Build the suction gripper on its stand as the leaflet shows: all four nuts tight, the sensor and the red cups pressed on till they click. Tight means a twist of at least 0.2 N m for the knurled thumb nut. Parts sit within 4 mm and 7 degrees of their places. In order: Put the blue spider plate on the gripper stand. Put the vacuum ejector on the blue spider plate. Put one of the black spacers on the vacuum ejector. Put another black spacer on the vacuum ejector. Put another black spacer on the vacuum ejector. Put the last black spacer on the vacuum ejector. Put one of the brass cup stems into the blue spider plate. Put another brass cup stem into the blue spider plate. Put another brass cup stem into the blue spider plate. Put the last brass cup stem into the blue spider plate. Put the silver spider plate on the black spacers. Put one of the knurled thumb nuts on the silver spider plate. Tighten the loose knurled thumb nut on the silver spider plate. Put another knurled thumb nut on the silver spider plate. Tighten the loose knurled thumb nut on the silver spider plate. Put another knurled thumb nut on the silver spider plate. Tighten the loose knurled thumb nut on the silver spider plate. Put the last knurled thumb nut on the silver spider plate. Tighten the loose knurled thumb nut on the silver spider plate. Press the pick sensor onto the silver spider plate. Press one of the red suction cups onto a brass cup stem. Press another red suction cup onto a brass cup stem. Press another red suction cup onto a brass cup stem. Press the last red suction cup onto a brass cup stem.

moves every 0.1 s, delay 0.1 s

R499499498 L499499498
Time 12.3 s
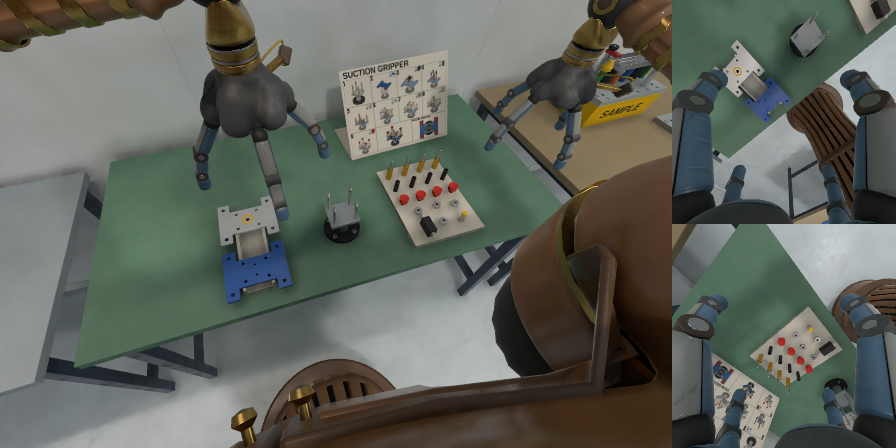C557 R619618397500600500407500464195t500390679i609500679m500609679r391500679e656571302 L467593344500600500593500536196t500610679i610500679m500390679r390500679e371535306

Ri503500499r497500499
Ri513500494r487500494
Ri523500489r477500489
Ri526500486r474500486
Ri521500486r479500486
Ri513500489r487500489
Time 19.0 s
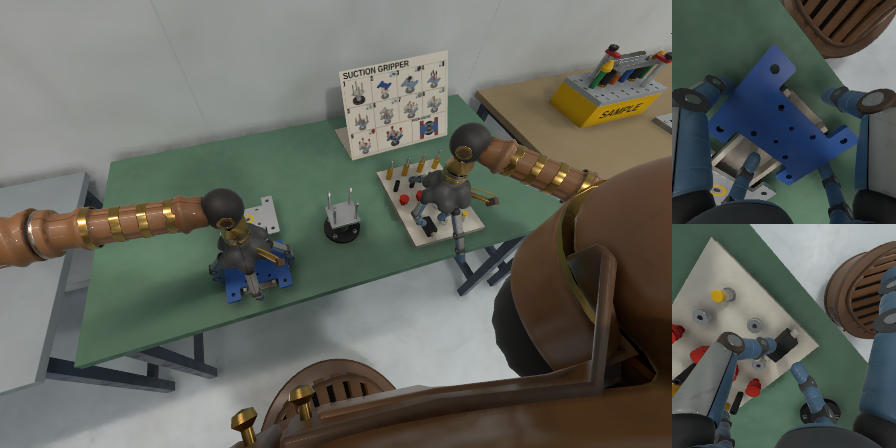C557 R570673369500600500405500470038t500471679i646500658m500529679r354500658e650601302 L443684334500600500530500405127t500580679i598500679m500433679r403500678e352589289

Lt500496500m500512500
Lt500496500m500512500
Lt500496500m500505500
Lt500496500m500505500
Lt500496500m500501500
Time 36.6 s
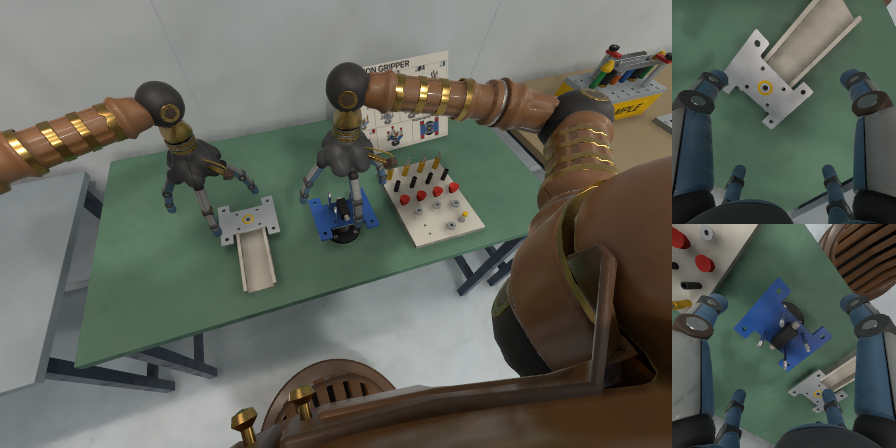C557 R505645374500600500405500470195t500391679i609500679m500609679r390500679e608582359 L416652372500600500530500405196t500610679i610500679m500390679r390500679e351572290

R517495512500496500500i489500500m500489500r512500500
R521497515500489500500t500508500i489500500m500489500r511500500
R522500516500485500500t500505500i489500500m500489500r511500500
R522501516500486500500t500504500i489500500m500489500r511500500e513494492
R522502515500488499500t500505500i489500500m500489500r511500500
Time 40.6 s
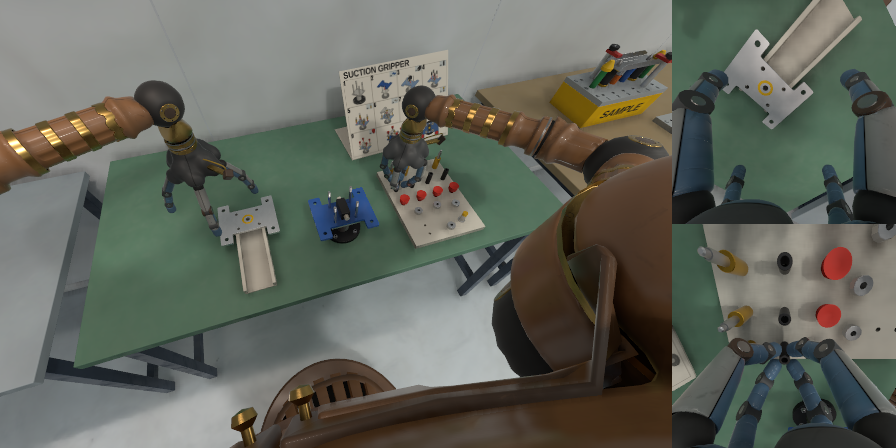C557 R551676410500600500454500411017t500482679i518500679m500519679r482500679e628592341 L416652372500600500530500405196t500610679i610500679m500390679r390500679e351572290

Rt500501500i498500500m500498500r502500500
Rt500503499i495500498m500495498r505500498
R500497499t500508496i488500494m500488494r512500494
R500487498t500514492i480500488m500480488r520500488e500491503
R499475498t500511494i484500491m500484491r516500491e501485504
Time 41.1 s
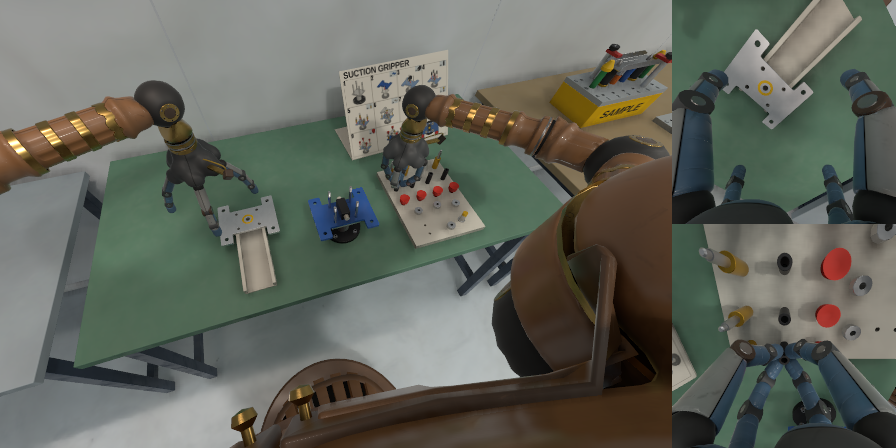C557 R551676410500600500454500411011t500485678i515500678m500515678r485500678e628592341 L416652372500600500530500405196t500610679i610500679m500390679r390500679e351572290

R498462498t500509495i486500492m500487492r513500492e501480505
R495454497t500508496i488500493m500488493r512500493
R488452492t500507496i489500494m500489494r511500494
R478455487m500490494r510500494
R468463482t500506497i490500495m500491495r510500495e488482515
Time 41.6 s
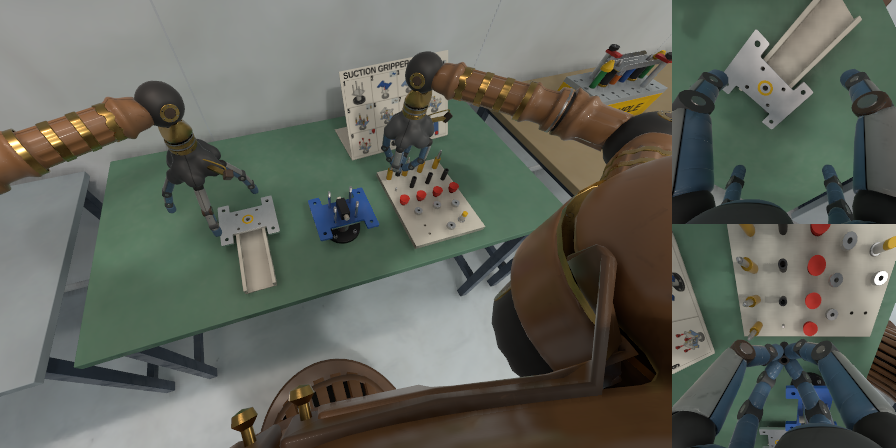C557 R547654407500600501454501411010t500485678i515500678m500515678r485500678e630581342 L416652372500600500530500405196t500610679i610500679m500390679r390500679e351572290

R460472478r509500495e482486519
R456481475e479492520
R454486473i491500495m500492496e476496521
R453487473t500506497e473497522
R454487473r508500496e471497522
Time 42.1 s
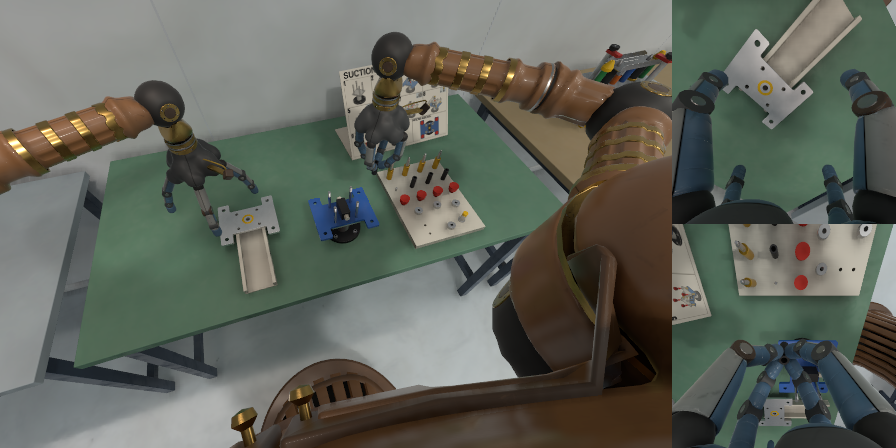C557 R525641395501600501454501411011t500485678i515500678m500515678r485500678e621574351 L416652372500600500530500405196t500610679i610500679m500390679r390500679e351572290

R454487473t500505497i492500495e469496522
R454488474m500493496r507500496
R456493475i493500496
R461500477499500501500i492500496m500492496r508500496
R474508484t500507497i490500495m500490495r510500495
